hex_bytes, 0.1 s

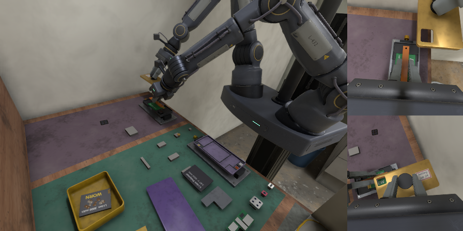R -70 283 777, -51 83 -22, -40 0 92, 32. L -47 357 666, -37 81 46, 78 0 62, 14. Base. Camera 423, 5 55 83, 100 -9 0

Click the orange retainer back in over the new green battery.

802800804800800800FFF7FB7FF809800800800FFF800800800
